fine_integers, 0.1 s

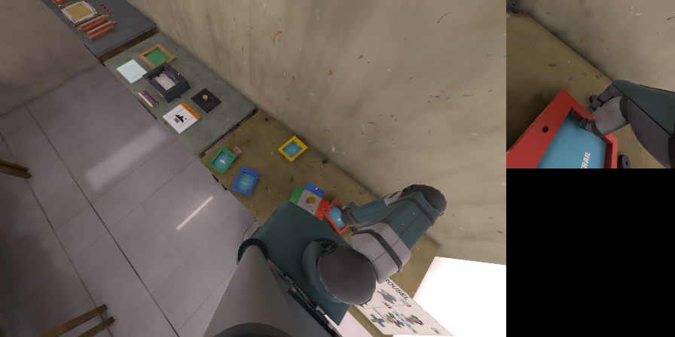R 459 -113 829, -1 0 -100, 95 -30 0, 3, tips 15 34 124, 16 60 125, 7 44 63. Base. Camera -18 210 1892, 27 24 -93, 66 -75 0
45913,-11277,82893,25310,18609,-119,336,1480,3369,12398,1556,6000,12518,670,4409,6326,0,0,0

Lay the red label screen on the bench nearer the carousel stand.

46019,-10922,81685,25309,18587,-13,0,1780,5669,11498,1956,3800,11618,670,4509,6226,14,0,-4
